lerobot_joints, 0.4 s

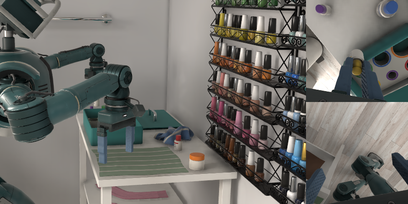R joints 93 84 -79 129 -80 101 -89, 319 -337 868, 0 0 -100, -70 -71 0, 110. L joints 46 82 -30 67 78 -102 25, 375 649 835, 1 1 -100, 69 -73 0, 15. Torso joints 235. Base. Camera 129 -1584 1273, 22 95 -20, 98 -22 2
{"right_j1.pos": 93.1, "right_j2.pos": 84.0, "right_j3.pos": -78.8, "right_j4.pos": 129.0, "right_j5.pos": -80.4, "right_j6.pos": 100.9, "right_j7.pos": -89.5, "right_grip.pos": 100, "left_j1.pos": 45.7, "left_j2.pos": 81.7, "left_j3.pos": -30.3, "left_j4.pos": 67.5, "left_j5.pos": 78.1, "left_j6.pos": -101.5, "left_j7.pos": 24.7, "left_grip.pos": 14, "t1.pos": 234.7, "forward.pos": 0.0, "left.pos": 0.0, "turn_left.pos": 0.0}

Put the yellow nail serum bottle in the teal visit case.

{"right_j1.pos": 93.1, "right_j2.pos": 84.0, "right_j3.pos": -78.8, "right_j4.pos": 129.0, "right_j5.pos": -80.4, "right_j6.pos": 100.9, "right_j7.pos": -89.5, "right_grip.pos": 100, "left_j1.pos": 37.1, "left_j2.pos": 93.0, "left_j3.pos": -31.8, "left_j4.pos": 92.8, "left_j5.pos": 92.5, "left_j6.pos": -94.9, "left_j7.pos": 44.6, "left_grip.pos": 0, "t1.pos": 234.6, "forward.pos": 0.0, "left.pos": 0.0, "turn_left.pos": 0.0}
